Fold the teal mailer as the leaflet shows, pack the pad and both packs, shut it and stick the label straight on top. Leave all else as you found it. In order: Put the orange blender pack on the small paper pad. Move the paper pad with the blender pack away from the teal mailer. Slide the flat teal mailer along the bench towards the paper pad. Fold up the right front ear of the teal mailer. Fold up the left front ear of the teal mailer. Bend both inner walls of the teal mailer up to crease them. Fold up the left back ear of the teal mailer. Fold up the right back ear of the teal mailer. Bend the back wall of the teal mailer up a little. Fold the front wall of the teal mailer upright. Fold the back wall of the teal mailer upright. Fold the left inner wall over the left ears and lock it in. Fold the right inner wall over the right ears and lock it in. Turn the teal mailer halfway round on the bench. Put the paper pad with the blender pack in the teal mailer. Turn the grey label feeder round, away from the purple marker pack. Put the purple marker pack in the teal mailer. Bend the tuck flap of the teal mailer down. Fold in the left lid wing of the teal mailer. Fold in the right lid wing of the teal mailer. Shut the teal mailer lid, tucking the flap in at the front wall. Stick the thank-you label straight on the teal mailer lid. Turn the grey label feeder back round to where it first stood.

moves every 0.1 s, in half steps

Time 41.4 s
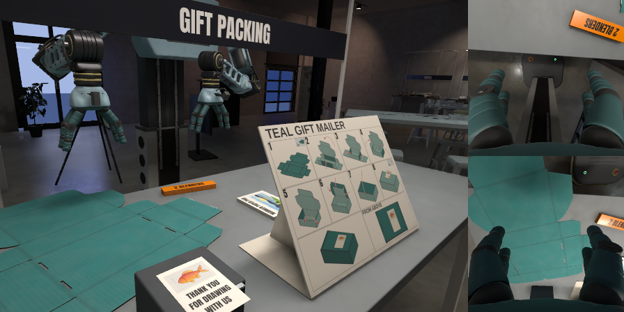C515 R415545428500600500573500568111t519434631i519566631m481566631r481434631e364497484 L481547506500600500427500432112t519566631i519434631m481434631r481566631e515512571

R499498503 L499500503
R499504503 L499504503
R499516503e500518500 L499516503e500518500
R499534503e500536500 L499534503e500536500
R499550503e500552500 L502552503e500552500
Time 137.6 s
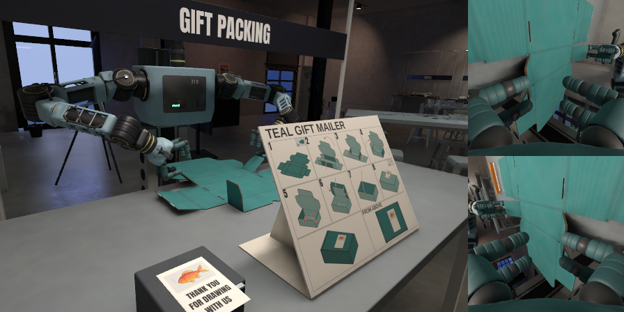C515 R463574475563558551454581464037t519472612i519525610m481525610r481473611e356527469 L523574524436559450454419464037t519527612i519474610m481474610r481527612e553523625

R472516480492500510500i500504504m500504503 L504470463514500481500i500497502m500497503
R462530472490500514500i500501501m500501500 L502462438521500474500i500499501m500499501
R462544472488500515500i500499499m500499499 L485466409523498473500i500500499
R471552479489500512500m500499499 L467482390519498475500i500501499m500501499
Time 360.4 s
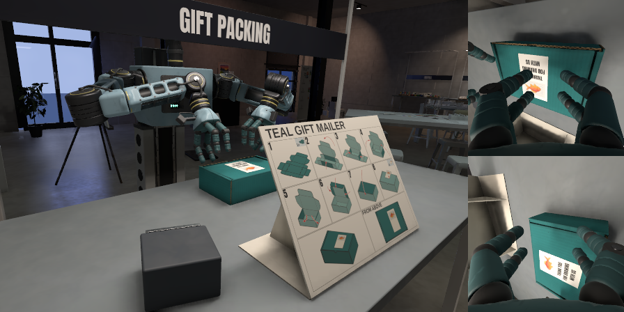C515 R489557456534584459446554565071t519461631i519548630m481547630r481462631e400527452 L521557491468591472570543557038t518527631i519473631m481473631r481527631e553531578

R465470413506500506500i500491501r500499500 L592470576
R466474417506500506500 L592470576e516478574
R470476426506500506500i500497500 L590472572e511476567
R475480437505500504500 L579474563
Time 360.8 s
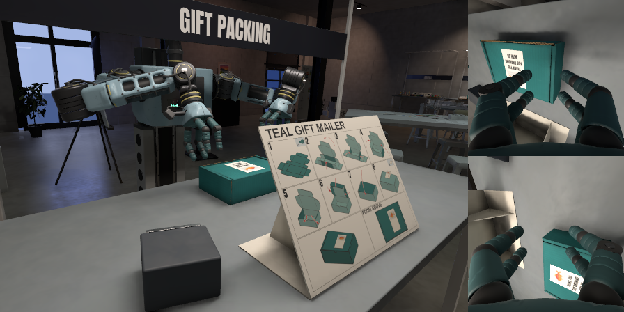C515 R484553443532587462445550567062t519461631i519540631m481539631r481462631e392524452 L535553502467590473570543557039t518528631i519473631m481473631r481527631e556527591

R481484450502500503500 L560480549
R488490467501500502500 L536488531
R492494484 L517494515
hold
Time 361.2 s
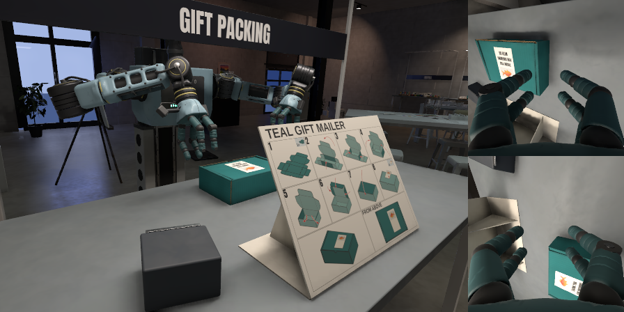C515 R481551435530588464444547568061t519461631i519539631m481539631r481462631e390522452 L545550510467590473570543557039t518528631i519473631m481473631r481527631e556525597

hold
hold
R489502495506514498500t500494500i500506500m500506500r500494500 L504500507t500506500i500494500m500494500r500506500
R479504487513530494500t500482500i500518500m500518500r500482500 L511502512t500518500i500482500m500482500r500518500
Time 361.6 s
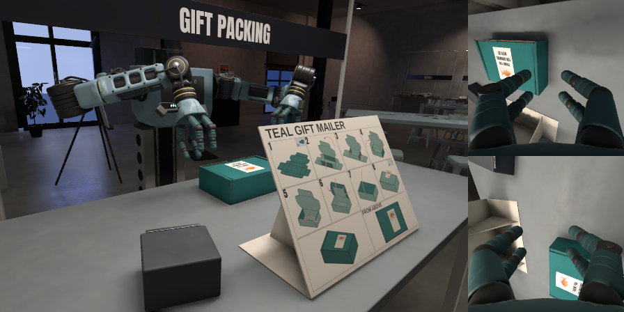C515 R480551434529589464446546571067t519458631i519541631m481542631r481459631e390522452 L546550510468591473570542557044t518531631i519470631m481470631r481530631e556525597

R459508475525556488500t500475500i500526500m500526500r500473500 L516502516t500524500i500476500m500476500r500524500
R445510465535578484500 L517502518m500480500
R430512458541596482500t500489499r500487499 L524504525
R424514452544606483500t500496500 L534506533
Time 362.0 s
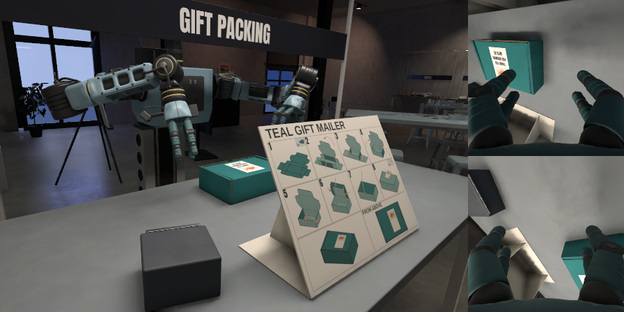C515 R470553428523593471489532594111t519435631i519565631m481565631r481435631e386523453 L549550514467591473570542557087t518552631i519449631m481449631r481551631e556525600

R423514450543612485500i500502500e470496506 L542506537
R423514450542616486500 L544506540
R423514450538618491500 L543506539r500501500
R420514450534618494500 L544508540
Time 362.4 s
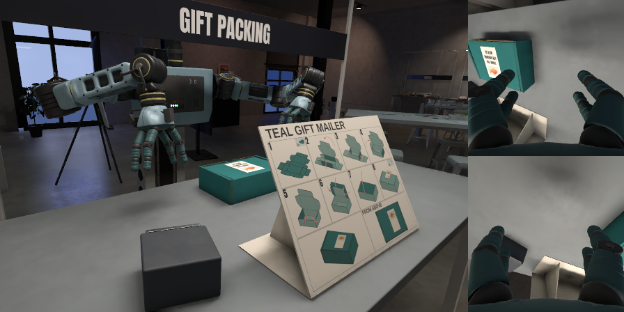C515 R457556419514597482555508583111t519434631i519566631m481566631r481434631e380523454 L557552520467590473570543557088t518552631i519448631m481448631r481552631e556525605

R423514450531618499500 L543508539
R423516450530618502500 L543506539
R424516452525614505500 L536504531
R429514456522608507500 L526504524
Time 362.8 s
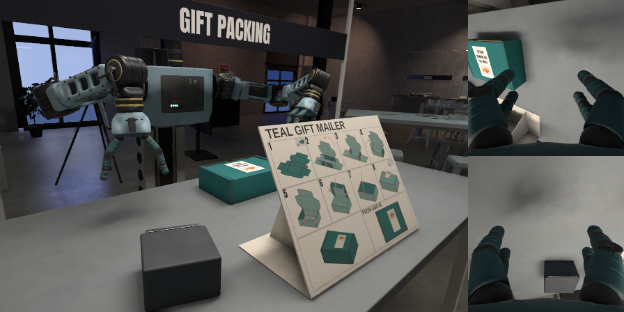C515 R444558411504600494596498529111t519434631i519566631m481566631r481434631e379523454 L564553526467590473570543557088t518552631i519448631m481448631r481552631e555524609

R443510466516588506500 L520504518
R459506475512564507500 L516502516
R477504487505534504500 L511500512
hold
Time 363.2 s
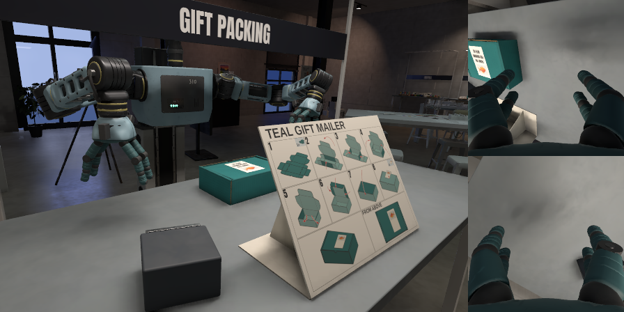C515 R437560406500600500600500493111t519434631i519566631m481566631r481434631e380523454 L567553528467591473570542557088t518552631i519448631m481448631r481552631e555524611

R497500502500504500500
hold
R498498501 L498500501
hold
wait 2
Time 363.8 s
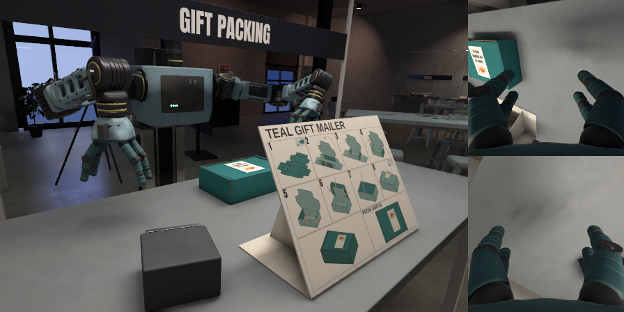C515 R437560406500600500600500493111t519434631i519566631m481566631r481434631e380523454 L567553528467591473570542557088t518552631i519448631m481448631r481552631e555524611

hold
L499498503
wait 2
B502497504
B508490517
B516480535
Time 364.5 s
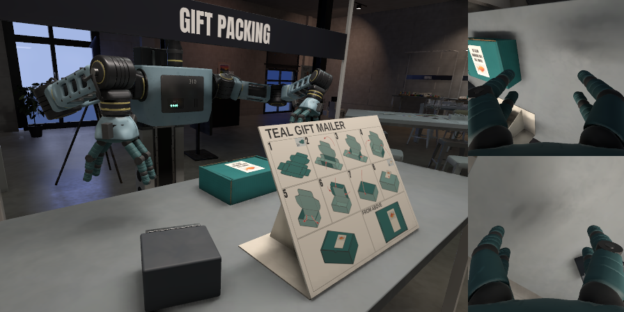C515 R439559405500600500600500494111t519434631i519566631m481566631r481434631e381523451 L567553530468591472569542558088t518552631i519448631m481448631r481552631e554524611

B525470552
B531464563
B533461568
B532463566
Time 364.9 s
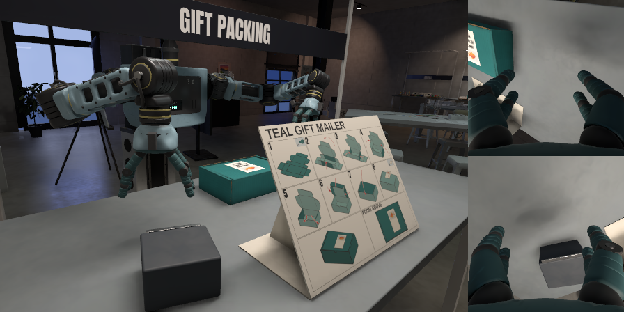C515 R464560390500600500599500511111t519434631i519566631m481566631r481434631e400524427 L570553534473591468559542569088t518552631i519448631m481448631r481552631e543524613

B528467558
B521475544
B512485526
B504492510
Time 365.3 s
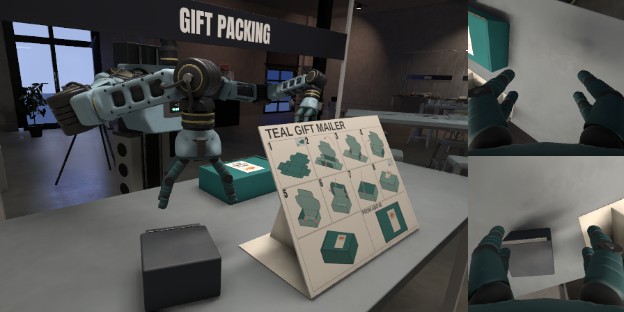C515 R486560382500600500597500524111t519434631i519566631m481566631r481434631e416523410 L571553538478591464549542577088t518552631i519448631m481448631r481552631e534524614

B498487506
B496473510
B495457517
B495446521
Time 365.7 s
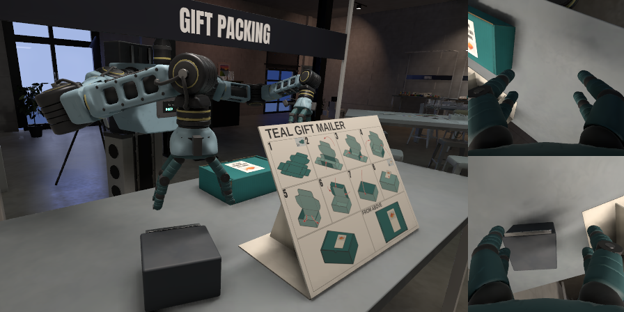C515 R484559375500600500596500527111t519434631i519566631m481566631r481434631e414523402 L564553535479590463546543578088t518552631i519448631m481448631r481552631e526524609

B495441522
B495444522
B495453519
B496465514
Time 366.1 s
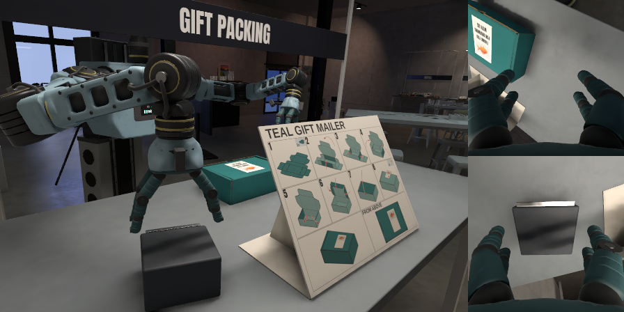C515 R480560361500600501595500532111t519434631i519566631m481566631r481434631e409523383 L551553524481591463542542581088t518552631i519448631m481448631r481552631e508524596

B498481507
hold
hold
hold
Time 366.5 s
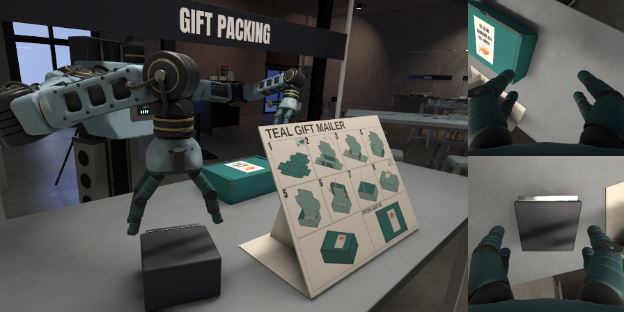C515 R480560359500600500594500534111t519434631i519566631m481566631r481434631e408523379 L549554523481591462541542581088t518552631i519448631m481448631r481552631e504524593

hold
hold
hold
hold
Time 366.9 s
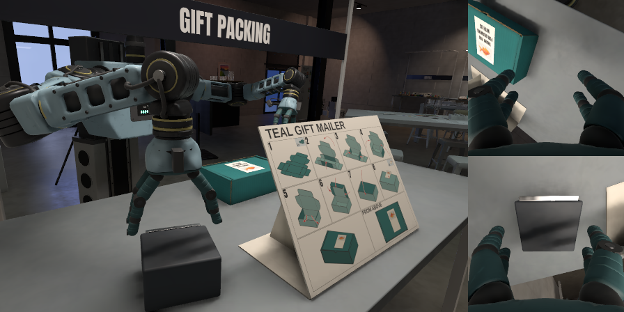C515 R479560359500600500594500534111t519434631i519566631m481566631r481434631e408523379 L549553523481591462541542581088t518552631i519448631m481448631r481552631e504524594

hold
Rm500501500
Rt500495498i500505498m500506498r500494498
Rt500485492i500515492m500515492r500484492
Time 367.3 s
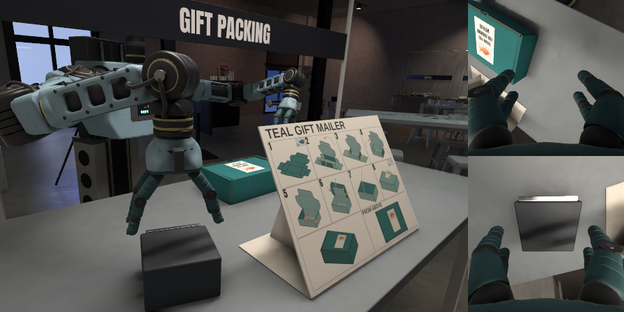C515 R480560359500600500594500534111t519433631i519567631m481568631r481433631e408523379 L549553523481591462541542581088t518552631i519448631m481448631r481552631e504524594

Rt500477486i500523486m500523486r500476486
Rt500478484i500523484m500523484r500477484
Ri500516488
Rr500492493
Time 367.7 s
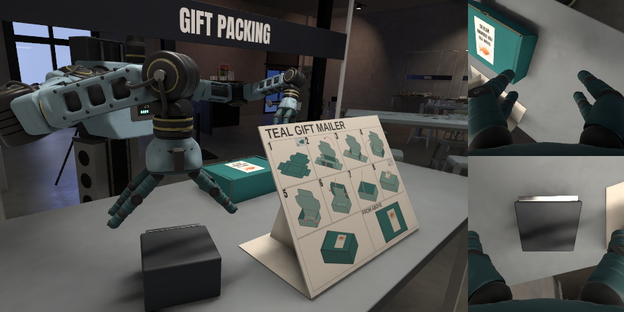C515 R480560359500600500594500534111t519408614i519592615m481592615r481408615e408523379 L549553523481591462541542581088t518552631i519448631m481448631r481552631e504524594

hold
hold
R501510502t500506504i500493505m500493505r500507505
R502522503t500512508i500487508m500487508r500513508
R505542504t500513508
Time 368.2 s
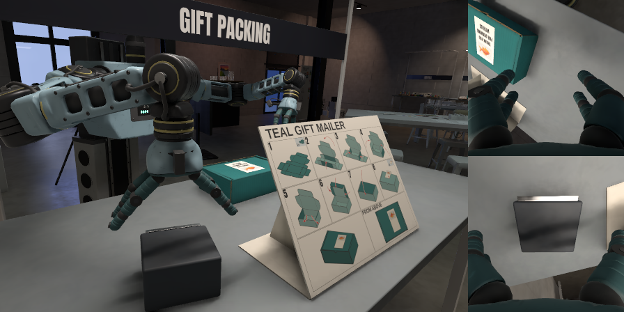C515 R480561359500600500594500534111t519413619i519588618m481588618r481412618e408524379 L549553523481591462541542581088t518552631i519448631m481448631r481552631e504524594

R507556503t500511507i500489507m500490506r500510506
R504562502t500503502i500496503m500497502r500504502
R501558502t500503502i500496503m500496502r500504502
R498546501t500502501i500496502m500496502r500504502
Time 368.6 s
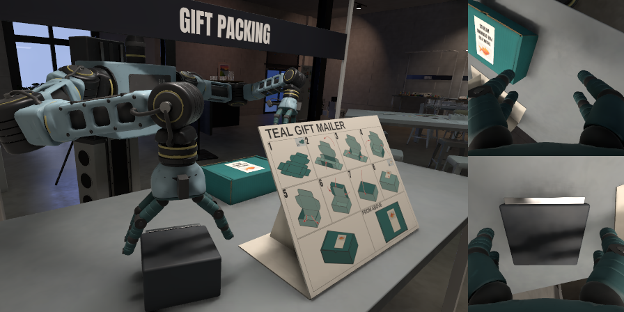C515 R481571359500600500594500534111t519422624i519579623m481580623r481421623e408527380 L549553523481591462541542581088t518552631i519448631m481448631r481552631e504524594

R498532501t500507503i500490505m500489505r500510505
R498518501t500503501i500494503m500496502r500503502
Rt500507503i500488505m500490505r500509504
Rt500497499i500503499m500503500r500498500
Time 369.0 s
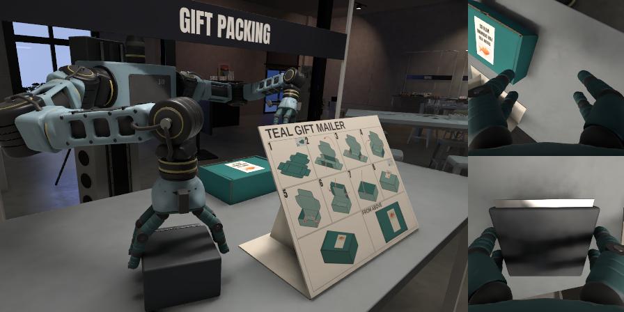C515 R481576359500600500594500534111t519428626i519571627m481572626r481427626e407529380 L549553523481591462541542581088t518552631i519448631m481448631r481552631e504524594

Rt500495498i500498502m500499502r500502502
Ri500504498m500491504r500496498
Rt500498499m500487504
Rt500501501i500499501m500498501r500501501
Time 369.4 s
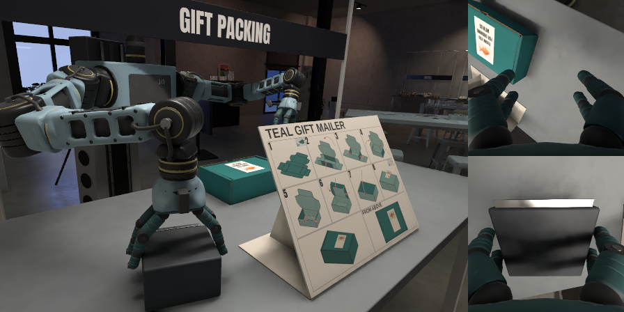C515 R481575359500600500594500534111t519423625i519573627m481569629r481425626e408529380 L549553523481591462541542581088t518552631i519448631m481448631r481552631e504524594

Rt500507503i500490504m500493503r500510505
hold
Ri500492503m500492503r500510504
Rm500491503
hold
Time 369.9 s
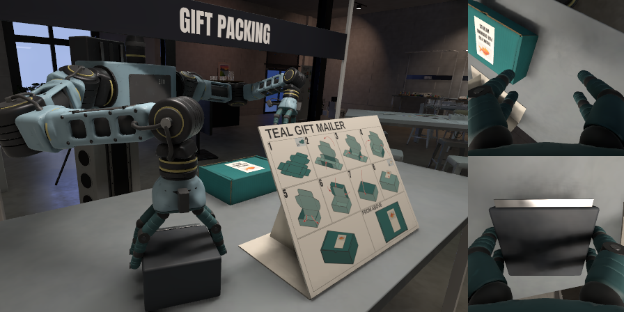C515 R481575359500600500594500534111t519428627i519568629m481568629r481428627e407528380 L549553523481591462541542581088t518552631i519448631m481448631r481552631e504524594

hold
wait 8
R499496498500510500500
R499494496500520500500
R502494492500532500500
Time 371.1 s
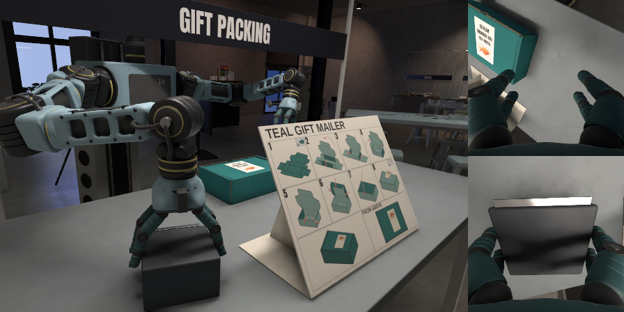C515 R481575359500600500595500530111t519428627i519568629m481568629r481428627e408528380 L549553523481591462541542581088t518552631i519448631m481448631r481552631e504524593

R503496491500538500500
R504498488500548500500t500504502m500490504
R504498488500556500500t500506503m500487505r500507503
R505500487498568501500t501509504i500497501m500483506r500507503
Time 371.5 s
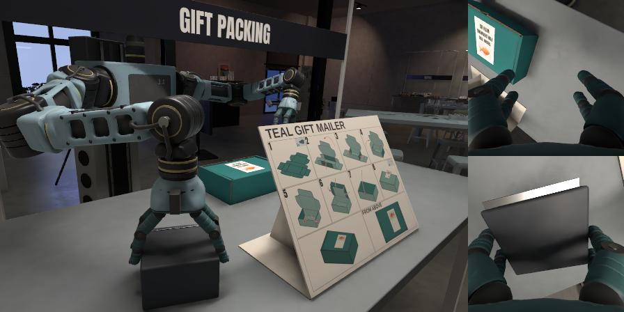C515 R482575357501600500600499503111t517424625i519565630m481572628r481431629e409529380 L549553523481591462541542581088t518552631i519448631m481448631r481552631e504524593

R506500484498578501500t501512505m500479507
R508500480499590503500t502513506i500496502m500477507r500507503
R508500473501600502500t501515506i500495502m500475507r500509503
R509500470501610502500t501516506i500494502m500472508r500510503e526496507
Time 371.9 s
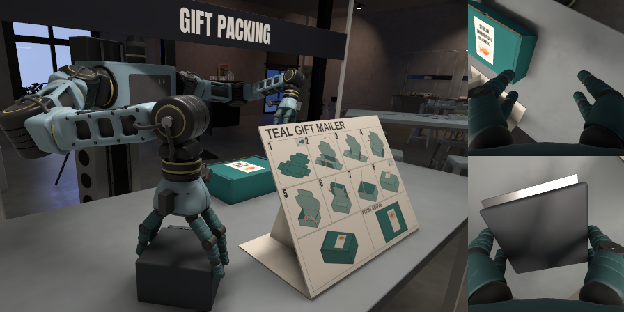C515 R484574355500600500590500457111t518423625i519564631m481572628r481431629e412529381 L549553524481591462541542581088t518552631i519448631m481448631r481552631e504524593

R508502468500616500500t501517507i500493502m500474508r500512504
R508502466500622500500t501518507i500492502m500472508r500513504
R507502464500624500500i499491503m499471508r500514505
R507502464502624499500t501520508i499490503m499469508r499516505
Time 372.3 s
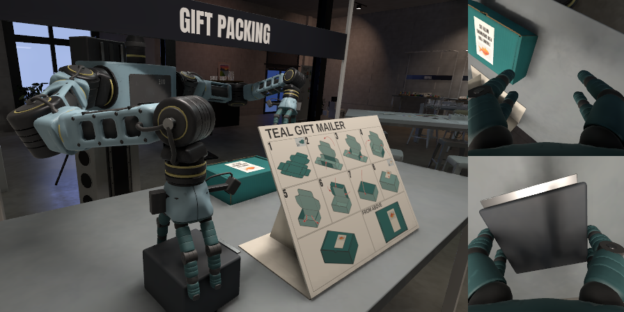C515 R486574350500600499545499411111t518423625i519562631m481571628r481431629e416529382 L549553524481591462541542581088t518552631i519448631m481448631r481552631e504524593

R507502464502622499500
R504502466502616499500t501521508i499491502m499468507
R502502467501610502500
R499502469500602500500
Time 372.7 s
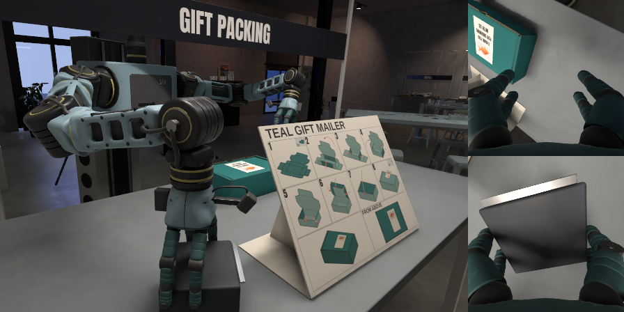C515 R488574346500600499484499401111t519423624i519562632m481570629r481431629e421529384 L549554524481591462541542581088t518552631i519448631m481448631r481552631e504524594

R498502472500594500500t501522508i499493502m499468507r499516505
R498502475502582499500
R497502478502572499500
R497502481500564500500
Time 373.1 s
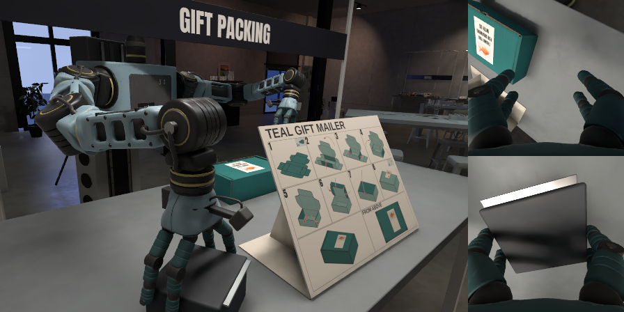C515 R489574342500600500444500417111t519423625i519562632m481570629r481431629e426528385 L549553523481591462541542581088t518552631i519448631m481448631r481552631e504524594

R496502483500556500500
R496502483502548499500t501523509i499494502m499467508r499515505
R497502485501542497500
R495504489499532498500
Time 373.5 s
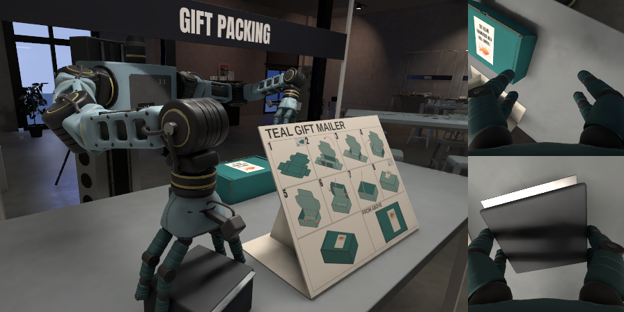C515 R490574341500600500428500431111t518424625i519562631m481570629r481431629e428527386 L549553523481591462541542581088t518552631i519448631m481448631r481552631e504524594

R494506492e502492499
R493508493e502494499
Rt501524508i499492502m499466508r499514504
hold
Ri499492502m499465508r499513504
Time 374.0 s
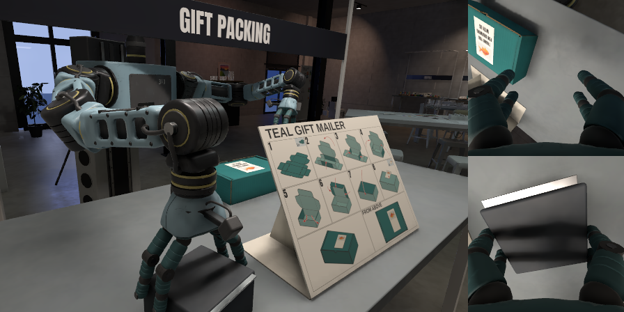C515 R490574341500600499424500435111t518424625i519563631m481571628r481431629e428526386 L549553524481591462541542581088t518552631i519448631m481448631r481552631e504524593

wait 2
R491504494502514499500i499492502m499464508r499513504
R487504495502522499500
R481504496502534499500
R476504500500542500500i499493502m499464508r499513504
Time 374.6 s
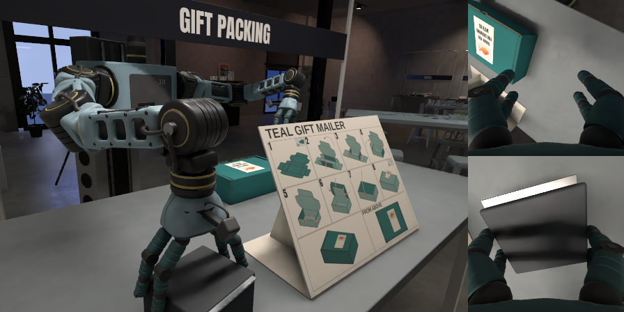C515 R489574340500600499420500440111t518424625i519562631m481571628r481431629e427527386 L549554523481591462541542581088t518552631i519448631m481448631r481552631e504524594

R474504501500542500500i499493502m499463508r499512504
R475502502502536499500i499493502m499463508r499512504
R479504502502526499500i499493502m499464508r499512504
Ri499493502m499464508r499513504
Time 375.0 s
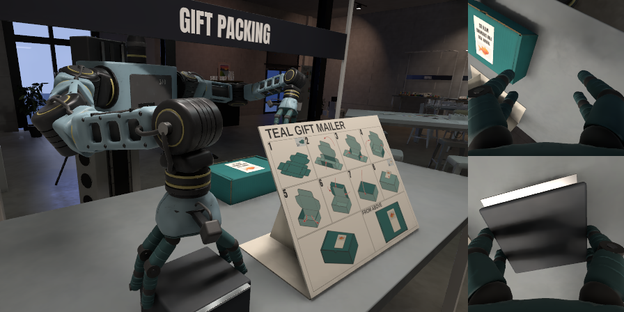C515 R488574340500600499411499454111t519424625i519562631m481570629r481431628e425528385 L549554523481591462541542581088t518552631i519448631m481448631r481552631e504524594

Ri499493502m499464507r499512504
Ri499493502m499464507r499512504
Ri499493502m499465507r499513504
Rt499518507i500495501m499474506r499509503
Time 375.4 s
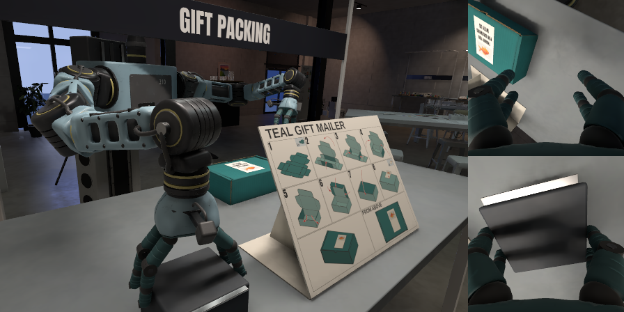C515 R487574340499600500410499457111t520424625i519562631m481569629r481430628e425528385 L549554523481591462541542581088t518552631i519448631m481448631r481552631e504524594

Rt500506503i500498500m500492503r500503501
Rt500499499i500501500m500501499r500499499
Rt500498498i500504500m500504498r500497498
Rt499496498i500506499m500506497r500496498
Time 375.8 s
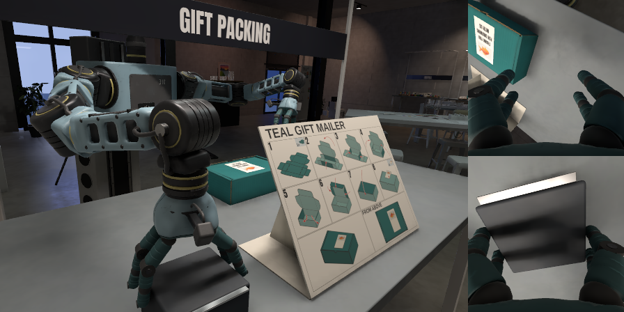C515 R487575341499600500409499458111t521419622i519563631m481570628r481427626e424528385 L549553523481591462541542581088t518552631i519448631m481448631r481552631e504524594

R493500500t499494496i500518490m500512492r500492495
Rt498495497m500509494r500491495
Rt498496497r500493495
Rt499498499i500506496r500498498
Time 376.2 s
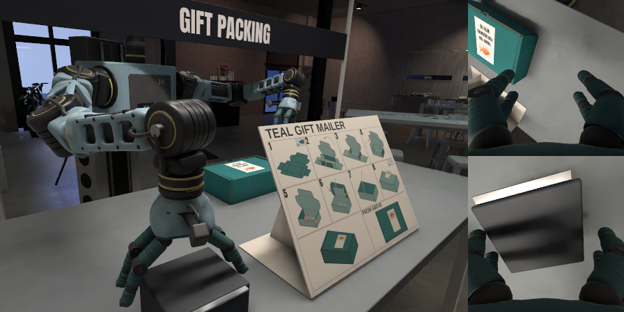C515 R486575340500600500409500459111t519415619i519578624m481580622r481419622e423528385 L549553523481591462541542581088t518552631i519448631m481448631r481552631e504524594

Rt500502501
Rt500505502r500500501
Rt500505503r500499500
hold
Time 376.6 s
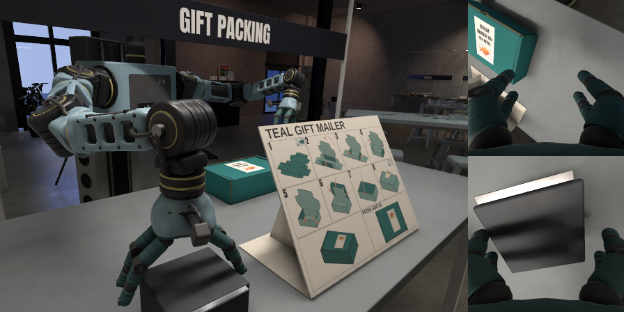C515 R486575340500600500409500458111t519418621i519581622m481581622r481418621e424528384 L549553523481591462541542581088t518552631i519448631m481448631r481552631e504524594

hold
R497498502
R497488502
R497472502
R497446502t500502501
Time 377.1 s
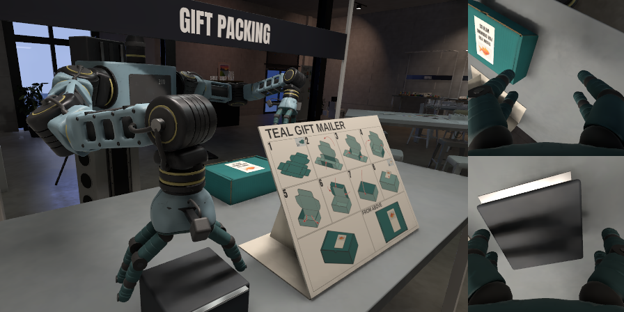C515 R486572340500600500409500458111t519419621i519581621m481581622r481418621e423528384 L549553523481591462541542581088t518552631i519448631m481448631r481552631e504524594

R496426508t500501500
R487420523
R475424541t500499500
R460438563t500499500e439502481
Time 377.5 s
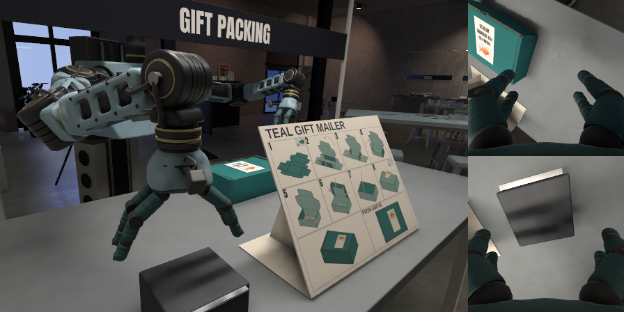C515 R484559345500600499409500458111t519419622i519581621m481581622r481418621e421525383 L549553523481591462541542581088t518552631i519448631m481448631r481552631e504524594

R452452578e425496478
R454468575e429486480
R463480559e449482486
R477490535
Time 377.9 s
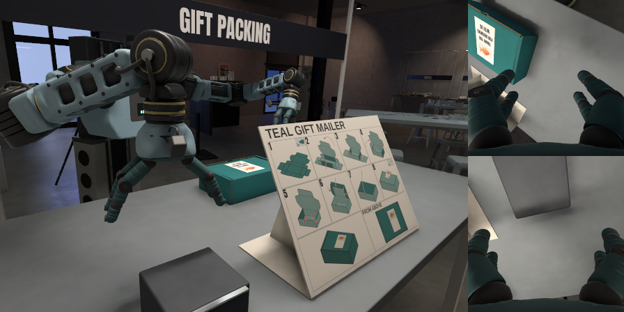C515 R477554356500600498409500458111t519418622i519581621m481581622r481418621e408524379 L548553523481591462541542581088t518552631i519448631m481448631r481552631e504524594

hold
hold
hold
hold
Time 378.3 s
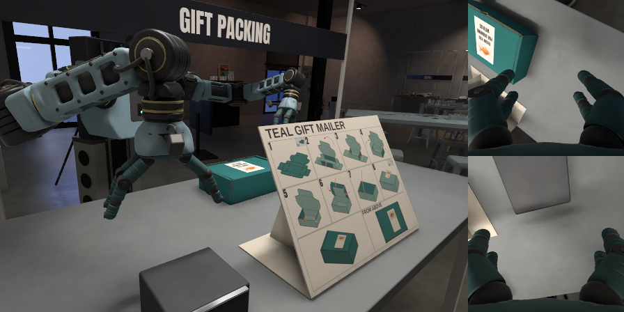C515 R476553357500600500409500458111t519418622i519581621m481581622r481418621e407523379 L549553523481591462541542581088t518552631i519448631m481448631r481552631e504524593

hold
hold
hold
hold
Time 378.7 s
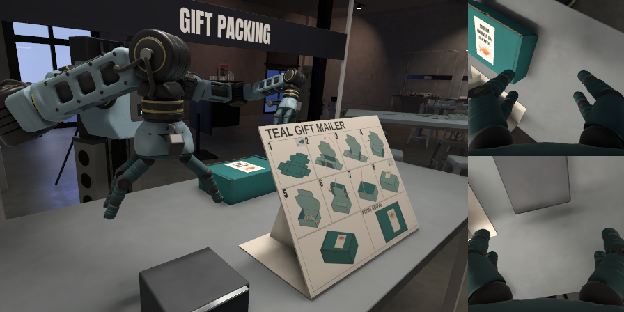C515 R476553357500600500409500458111t519418622i519581621m481581622r481418621e407523379 L549553523481591462541542581088t518552631i519448631m481448631r481552631e504524593

hold
hold
hold
hold
